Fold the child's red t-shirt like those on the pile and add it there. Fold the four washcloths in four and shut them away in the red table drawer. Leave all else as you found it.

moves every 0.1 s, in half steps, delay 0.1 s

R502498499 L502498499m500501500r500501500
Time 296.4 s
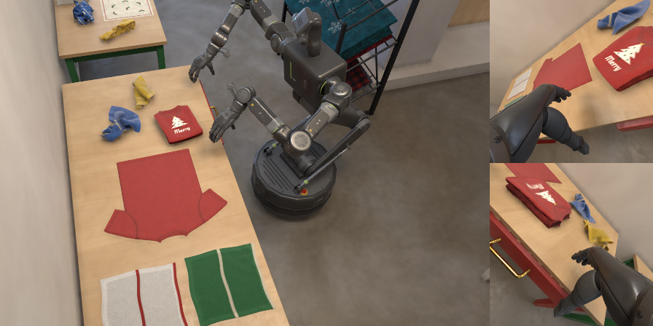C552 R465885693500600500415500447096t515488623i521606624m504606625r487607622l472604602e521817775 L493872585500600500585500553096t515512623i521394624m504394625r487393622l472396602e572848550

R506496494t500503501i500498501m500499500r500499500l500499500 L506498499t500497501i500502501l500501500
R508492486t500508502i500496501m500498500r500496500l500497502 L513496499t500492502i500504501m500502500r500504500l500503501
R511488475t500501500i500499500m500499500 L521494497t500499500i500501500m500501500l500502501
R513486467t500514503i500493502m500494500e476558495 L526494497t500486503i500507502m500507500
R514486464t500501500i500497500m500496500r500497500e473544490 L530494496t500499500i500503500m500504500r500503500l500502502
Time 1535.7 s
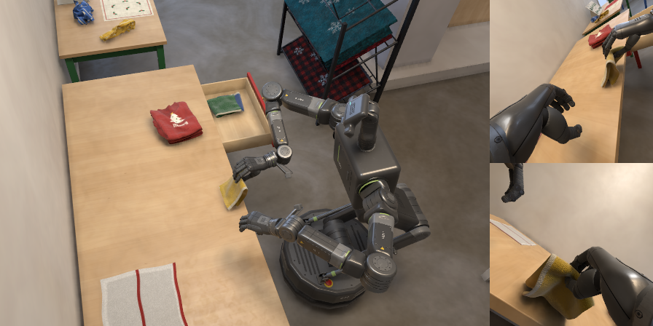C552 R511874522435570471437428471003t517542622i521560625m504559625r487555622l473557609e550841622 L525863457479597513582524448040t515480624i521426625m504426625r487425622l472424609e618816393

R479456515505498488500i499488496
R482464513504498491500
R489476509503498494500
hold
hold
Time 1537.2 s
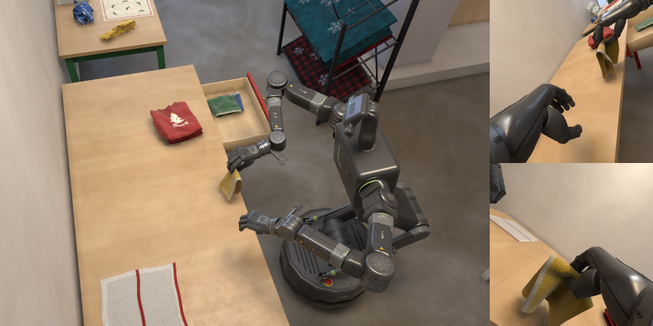C552 R506866527442577473431436467003t516542622i521560625m504559625r487555622l473556609e553834629 L524864459479597514582525448040t515480624i521426625m504426625r487425622l472424609e617816396

B490452485
B489444482
B488438481
B487436480
B486434480
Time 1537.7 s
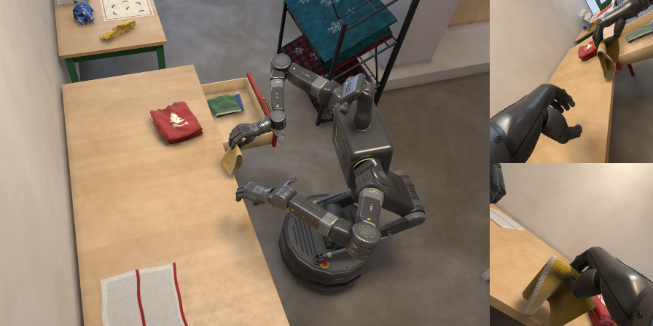C552 R507866563440577476429436471003t516542622i521560625m504559625r487555622l473556609e560834661 L521863494480597514578524443040t515480624i521426625m504426625r487425622l472424609e610815424

Rm501495498 B487436480
B488440481
B489446483
B491454485
B493463488
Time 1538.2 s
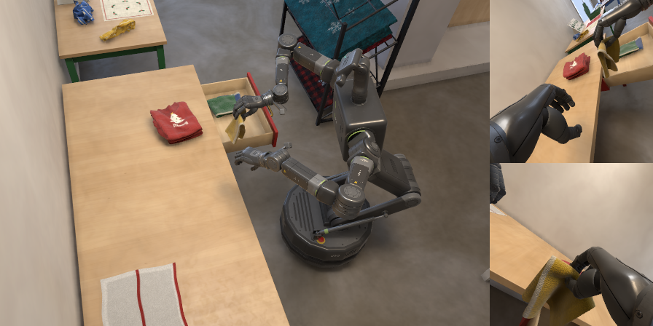C552 R511866610439576480427436477003t516542622i521560625m505559625r487555622l473556609e572834705 L521863540481597516574524437040t515480624i521426625m504426625r487425622l472424609e603816466

B495475492
B497486496
hold
hold
hold
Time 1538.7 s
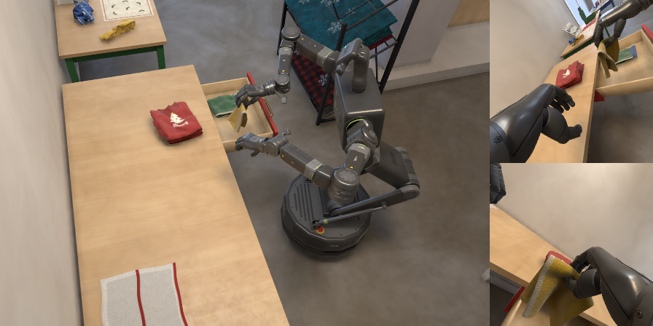C552 R513866622438577482427436478003t516542622i521560625m505559625r487555622l473556609e575834713 L521863552482597516573524436040t515480624i521426625m504426625r487425622l472424609e603816474

hold
hold
hold
hold
hold
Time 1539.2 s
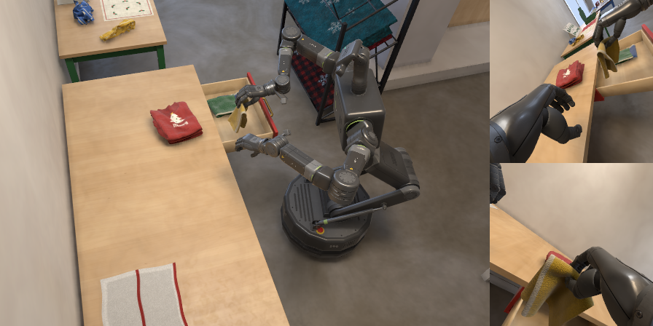C552 R513866622438577482427436478003t516542622i521560625m505559625r487555622l473556609e575834714 L521863552482597516573524436040t515480624i521426625m504426625r487425622l472424609e603816474

hold
hold
hold
hold
hold
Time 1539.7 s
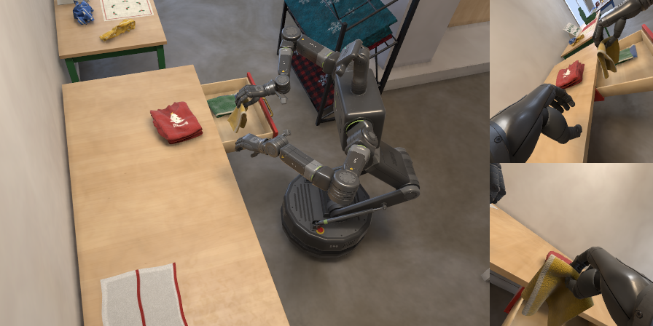C552 R513866622438577482427436478003t516542622i521560625m505559625r487555622l473556609e575834714 L521863552482597516573524436040t515480624i521426625m504426625r487425622l472424609e603816474

hold
hold
hold
hold
hold
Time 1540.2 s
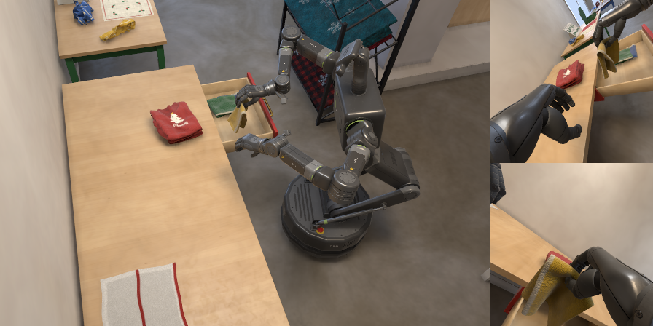C552 R513866622438577482427436478003t516542622i521560625m505559625r487555622l473556609e575834714 L521863552482597516573524436040t515480624i521426625m504426625r487425622l472424609e603816474

hold
hold
hold
hold
hold
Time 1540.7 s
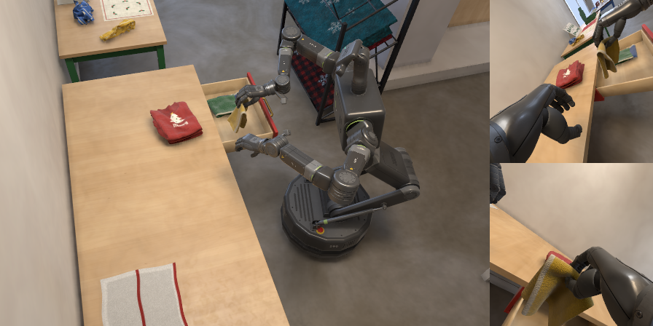C552 R513866622438577482427436478003t516542622i521560625m505559625r487555622l473556609e575834714 L521863552482597516573524436040t515480624i521426625m504426625r487425622l472424609e603816474

hold
hold
hold
hold
R503508512501500495500
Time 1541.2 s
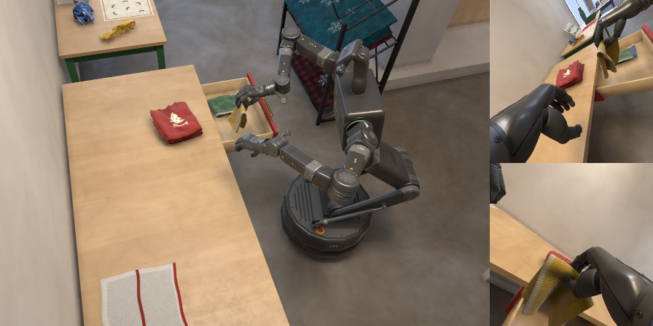C552 R513866622438577482427436478003t516542622i521560625m505559625r487555622l473556609e575834714 L521863552482597516573524436040t515480624i521426625m504426625r487425622l472424609e603816474

R506518526504500486500
R509532543507500477500
R511540551509498472500
R513546555509498467500
R516546551509498467500e531482526
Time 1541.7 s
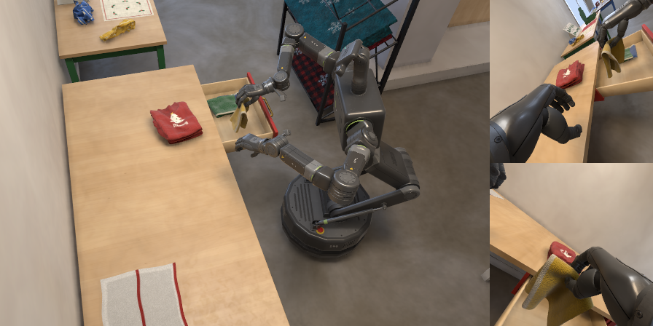C552 R515873630451586486418449475003t516542622i521560625m505559625r487555622l473556609e582832720 L521863552482597516573524436040t515480624i521426625m504426625r487425622l472424609e603816474

R519546544510498466500e522480515
R521544536510498466500e515482510
R526540529511498471500e510488506
R532542523508498474500e507494505
R535540521507498477500r500499500
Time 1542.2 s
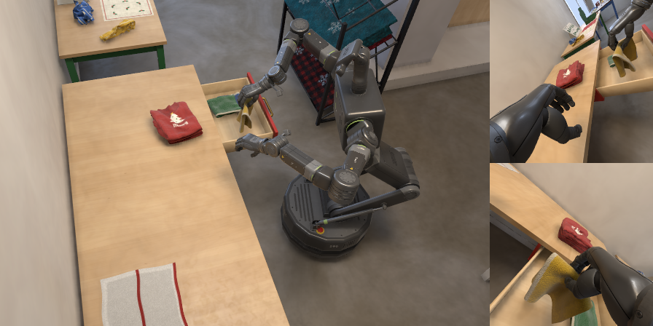C552 R521885640477597493408475470003t516541622i521560625m505559625r487555622l473556609e586829723 L521863552482597516573524436040t515480624i521426625m504426625r487425622l472424609e603815474

R543542521507498480500
R542538520508498482500
R540536516508498482500
R530534512505496481500
R518530508505496481500
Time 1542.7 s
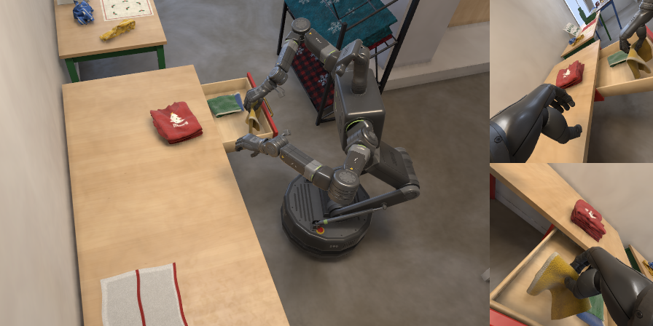C552 R531896644493600498406493468003t517541622i521560625m505559625r487554622l473556609e588830724 L521863552482597516573524436040t515480624i521426625m504426625r487425622l472424609e603816474

R501524502504498484500t501514494m500495498
R490520494506500487500
R476516491505500488500
R468516489505500488500i500488496
R461514485503500489500e460490463
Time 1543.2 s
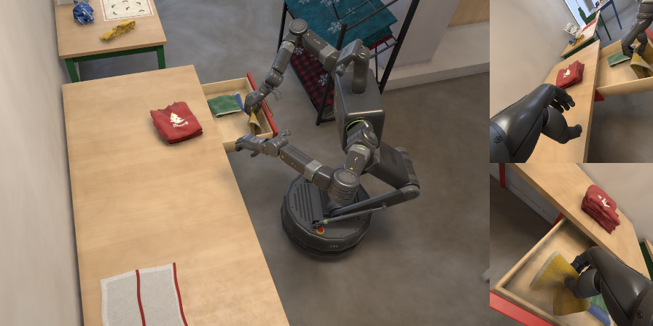C552 R530901644505600502406506466003t517541622i521560625m505558624r487554622l473556609e583829721 L521863552482597516573524436040t515480624i521426625m504426625r487425622l472424609e603816474

R461514485504500491500t501515494
R464514486504500491500
R468516489505500488500
R470516488505500488500l500499500
R471516489504498491500
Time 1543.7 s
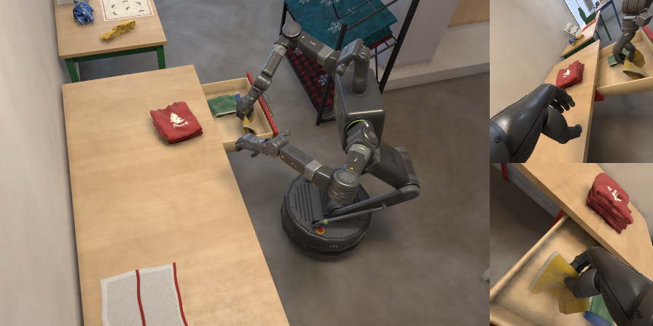C552 R521906641516599506407517467003t517541622i522559625m505558624r487554622l473556609e573828711 L521863552482597516573524436040t515480624i521426625m504426625r487425622l472424609e603815474

R473518490504498491500
R472518491504498491500
R473518490504500491500
R474520492504500491500
R477520493504498491500
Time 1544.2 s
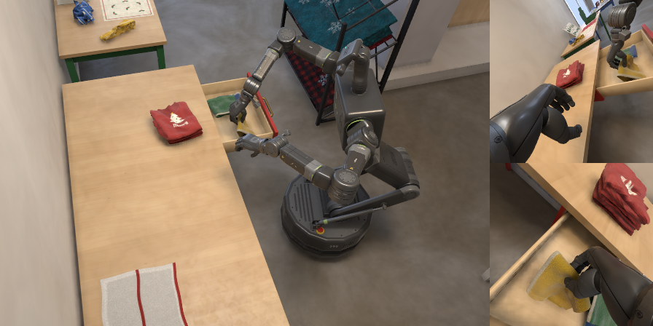C552 R514911638525596509410526467003t517541622i522559625m505558624r487554622l473555609e566831703 L521863552482597516573524436040t515480624i521426625m504426625r487425622l472424609e603815474

R477520493504498491500
R480522493505498488500
R480522493505498488500e478512462
R482522492504498491500e478512462
R483520494504498491500
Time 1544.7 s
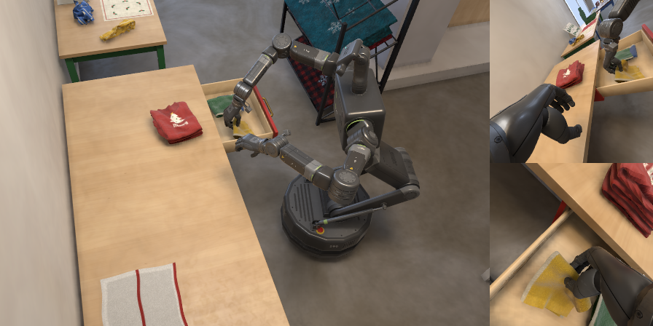C552 R509916637533594513413535466003t517541622i522559625m505558624r487554622l473555609e562834696 L521863552482597516573524436040t515480624i521426625m504426625r487425622l472424609e603815474

R484520496506496490500
R483518494504496491500
R484518493503496494500
R485516495501496495500
R485514495501494497500
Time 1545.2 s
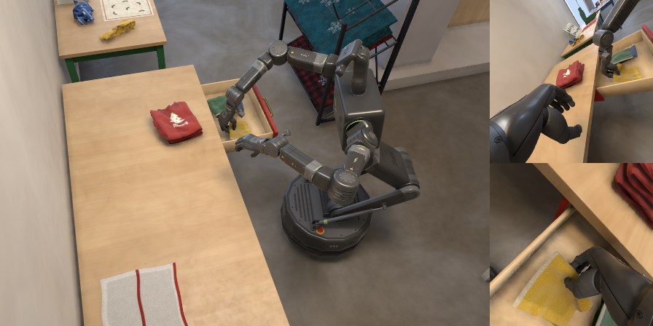C552 R505921635540590517417543465003t517541622i522559625m505558624r487554622l473555609e558838687 L521863552482597516573524436040t515480624i521426625m504426625r487425622l472424609e603816474

R485512495502494499500
R488508495500494500500
R492506498500496500500
hold
hold
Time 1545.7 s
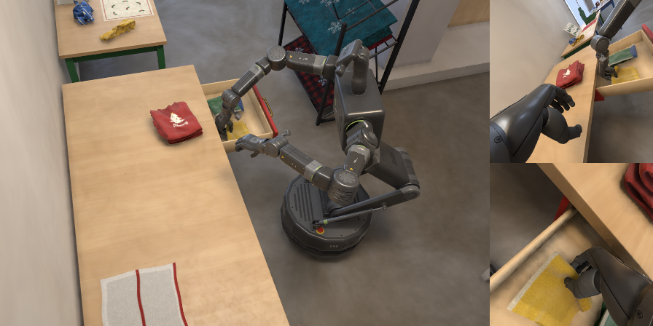C552 R501925634541589519419545462003t517541622i522559625m505558624r487554622l473555609e557842682 L521863552482597516573524436040t515480624i521426625m504426625r487425622l472424609e603816474

hold
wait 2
R500496500498500504500
R500496500497500506500
R499496498494500510500t500510496i499491497m500497499r500501500l500502500
R499498498494500510500t499499500i499498499m500501500r500505500l500506500
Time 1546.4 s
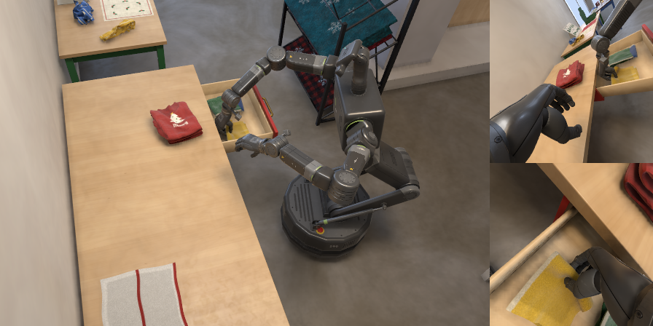C552 R501925634538591518418542461003t517541622i522559625m505558624r487554622l473555609e557841684 L521863552482597516573524436040t515480624i521426625m504426625r487425622l472424609e603816474

R499498498494500510500t498492502i499502500m500503501r500508500l499508500
R498498501496500509500t498491502i500502500m499503501l500507500
R497496499494500510500t498489501i500505500m499506500r500507500l500506500
R497496499494500510500t499495501i500503500m500502500r500503500l500503500
R497496499494500510500t500495500i500505500m500505500r500505500l500505500
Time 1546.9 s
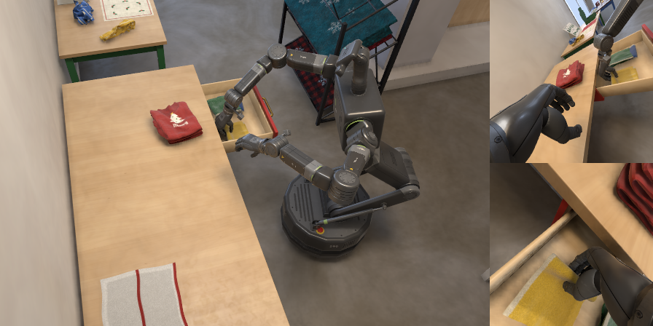C552 R500925633531594515415534459016t515531624i521562625m504562625r487562622l473564609e558841687 L521863552482597516573524436040t515480624i521426625m504426625r487425622l472424609e603816474

R497498499494500510500t500499500i500502500m500502500r500502500l500503500e502494508
R497498499494500510500t500496500i500505500m500505500r500505500l500505500
R496498500495500512500t500499500i500502500m500502500r500502500l500502500
R496496500497500511500t500495500i500505500m500505500r500505500l500505500
R496496500494500510500t500498500i500501500m500502500r500502500l500502500
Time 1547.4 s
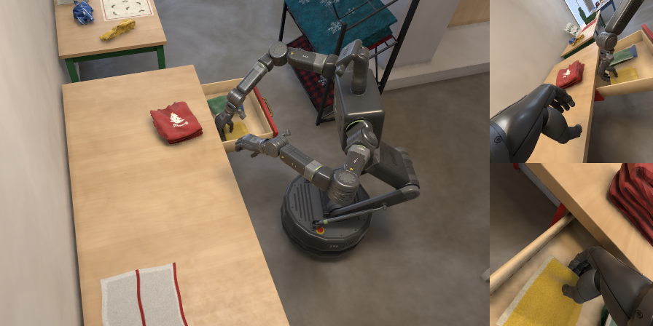C552 R498925632522597510413524458027t515526625i521568625m504568625r487568622l473570609e559840690 L521863552482597516573524436040t515480624i521426625m504426625r487425622l472424609e603816474

R494496501494502513500t500495500i500504500m500504500r500504500l500504500
R494496501492502518500t500498500i500501500m500501500r500502500l500502500
R491494505492502521500t500497500i500503500m500503500r500503500l500503500
R490492506489502520500
R490490506489502520500t500497500i500503500m500503500r500502500l500502500
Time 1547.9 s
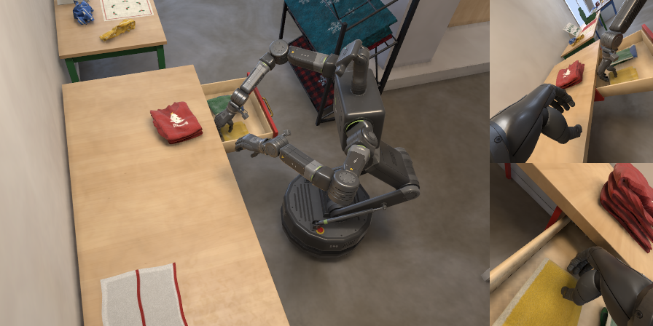C552 R495924632508600504410509458036t515521625i521572625m504573625r487573622l473575609e562840695 L521863552482597516573524436040t515480624i521426625m504426625r487425622l472424609e603816474

R491490508489502520500
R495490507492504521500i500502500r500502500l500502500
R497486506491504519500m500501500
R500482504493502516500m500501500
R505478504496502509500m500502500
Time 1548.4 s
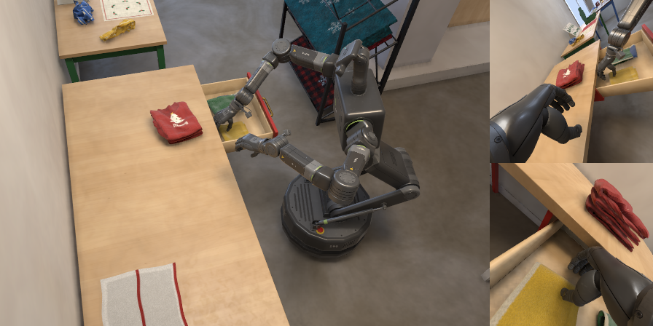C552 R493922633493600497409492460041t514519624i521575625m504574625r487576622l473577609e565844700 L521863552482597516573524436040t515480624i521426625m504426625r487425622l472424609e603816474

R511470503
R515462505499502503500e509478516
R516454507499502503500m500503500
R516448504499502503500
R517442502499502503500m500503500
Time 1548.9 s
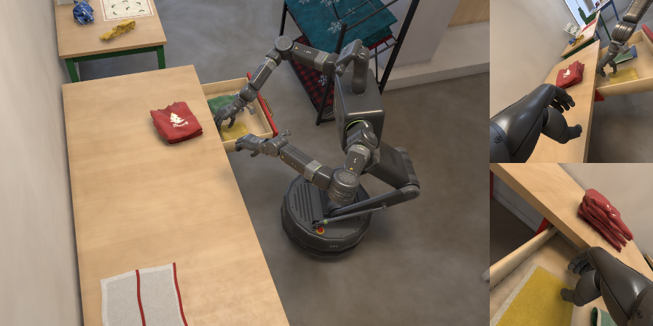C552 R495915635488599495409487462041t514519624i521575625m504575625r487576622l473578609e568841705 L521863552482597516573524436040t515480624i521426625m504426625r487425622l472424609e603815474

R518430499499504503500m500499500
R518414494499504503500
R521404488499504503500e508452509
R519402484499504503500e505450504
R517406481499506503500e502456499
